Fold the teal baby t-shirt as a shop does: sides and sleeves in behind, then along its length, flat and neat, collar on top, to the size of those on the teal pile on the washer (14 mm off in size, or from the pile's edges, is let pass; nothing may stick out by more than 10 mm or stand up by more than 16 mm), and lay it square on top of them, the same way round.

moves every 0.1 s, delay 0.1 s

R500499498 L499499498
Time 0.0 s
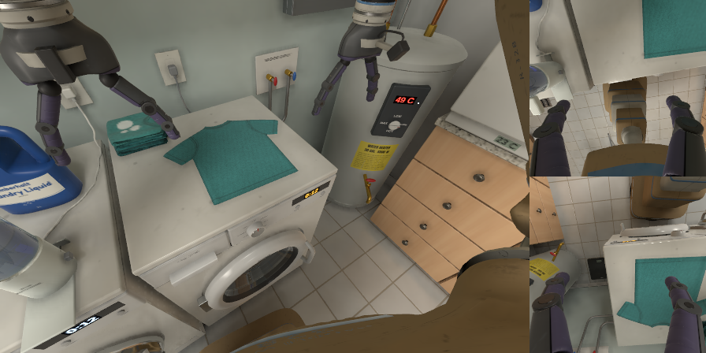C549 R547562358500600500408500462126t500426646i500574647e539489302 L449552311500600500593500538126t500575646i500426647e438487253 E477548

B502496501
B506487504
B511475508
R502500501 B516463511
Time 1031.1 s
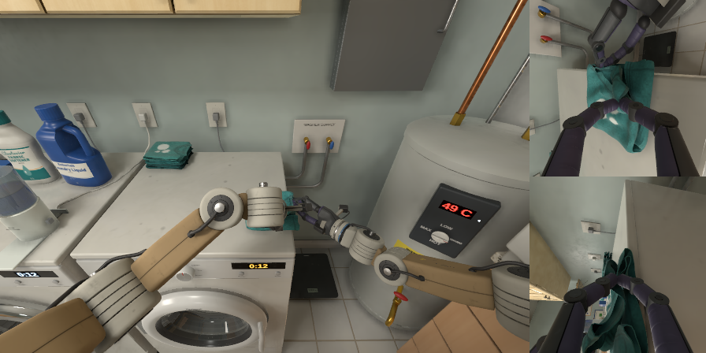C537 R528620376436508577512599499000t500492648i500506647e601585283 L512610357518572567509567426000t500510644i500494644e447583285 E497536

hold
hold
hold
hold
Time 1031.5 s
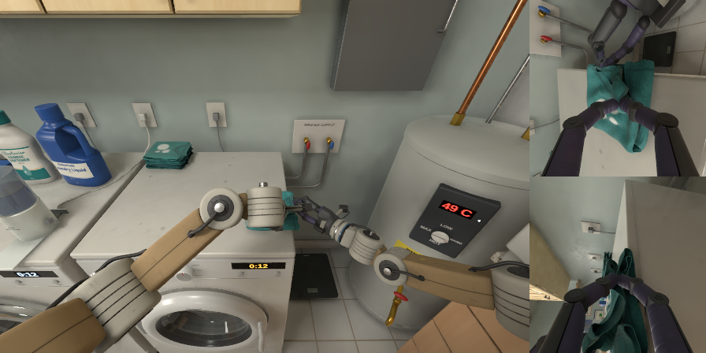C537 R528620376436508577512599499000t500492648i500506646e601585283 L512610357518572567509567426000t500510644i500494644e447583285 E497536

hold
hold
hold
hold
hold
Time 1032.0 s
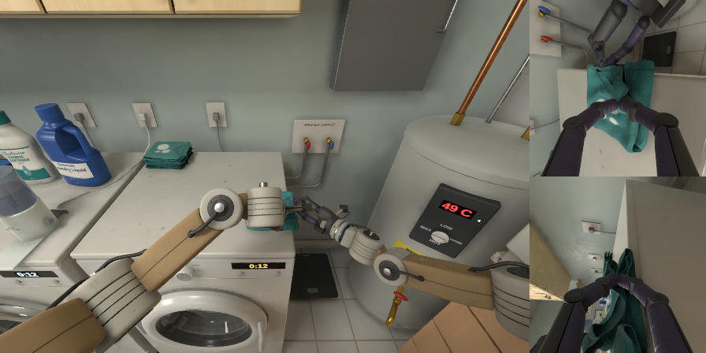C537 R528620376436508577512599499000t500492648i500506647e601585283 L512610357518572567509567426000t500510644i500494644e447583285 E497536

hold
hold
hold
hold
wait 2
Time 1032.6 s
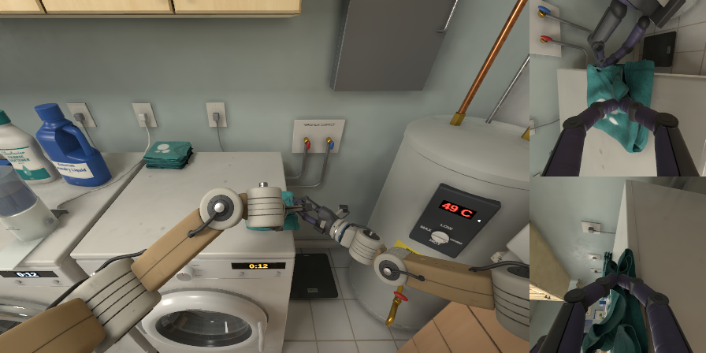C537 R528620376436508577512599499000t500492648i500506647e601585283 L512610357518572567509567426000t500510644i500494644e447583285 E497536

hold
hold
hold
hold
hold
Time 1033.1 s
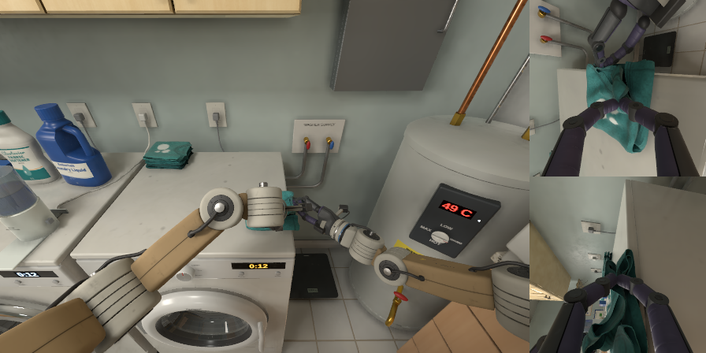C537 R527620376436508577512599499000t500492648i500506646e601585283 L512610357518572567509567426000t500510644i500494644e447583285 E497536

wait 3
R499500498
R498501497
R498501497
R498501497
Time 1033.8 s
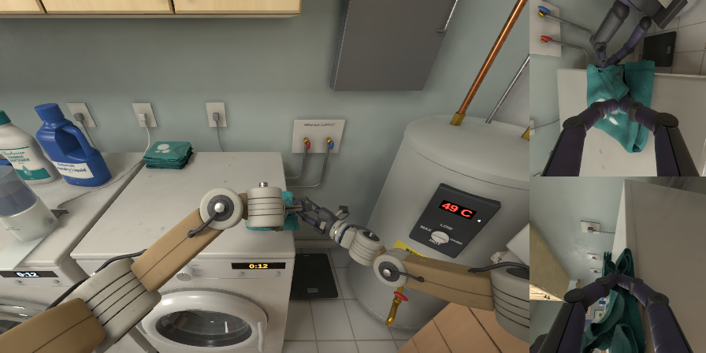C537 R527621375436508577512599499000t500492648i500506646e601585283 L512610357518572567509567426000t500510644i500494644e447583285 E497536

R498501497
R498501497
R500500498t500516491i500480489
R501499499t500502496i500496496
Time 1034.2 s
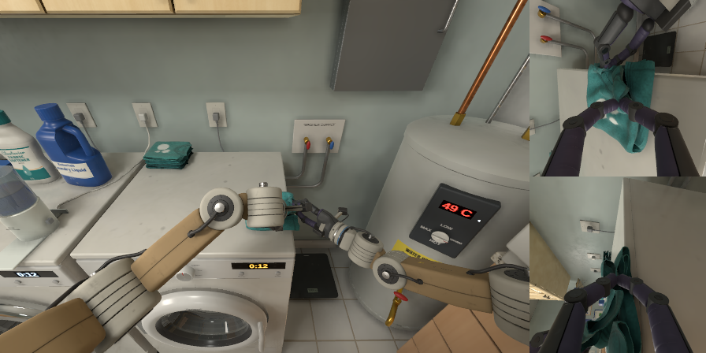C537 R527622375436508577512599499000t500493647i500505646e601586283 L512610357518572567509567426000t500510644i500494644e447583285 E497536

R503498499t500493499i500508500
R504498499t500492499i500510500
R506499500t500492500i500510501
R508499501t500497500i500505501
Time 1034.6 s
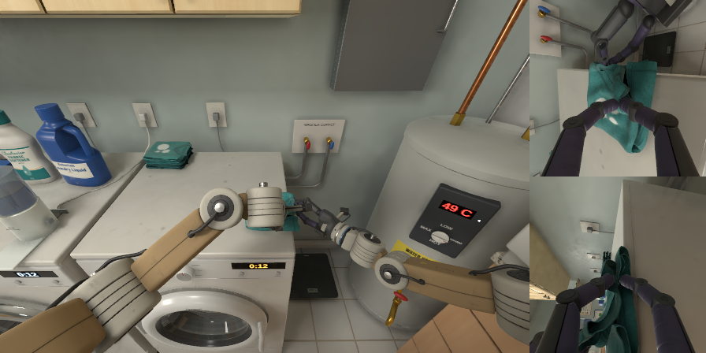C537 R529622375436508577512599499013t500485646i500514646e602586282 L512610357518572567509567426000t500510644i500494644e447583285 E497536

R510499500
R511498499
R512497498
R511496495t500499500i500501500
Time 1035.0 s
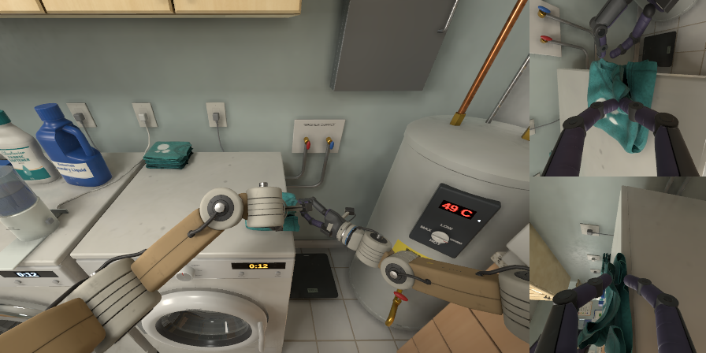C537 R533622375436508577512599499015t500484646i500516647e603586282 L512610357518572567509567426000t500510644i500494644e447583285 E497536

R510494490
R507493485
R504495488
hold
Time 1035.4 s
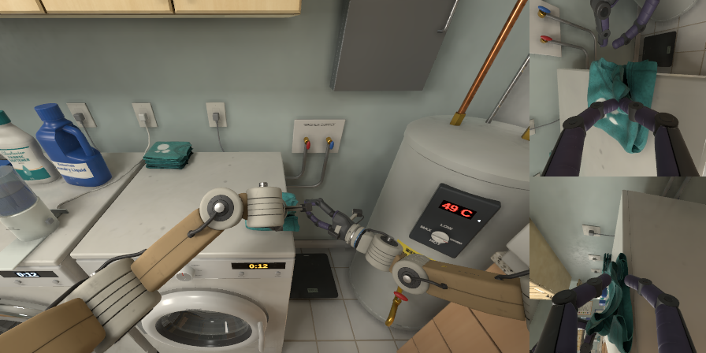C537 R537621371436508577512599499017t500483646i500517647e608584279 L512610357518572567509567426000t500510644i500494644e447583285 E497536

hold
hold
R497500493503497498500
R496501486505494497500
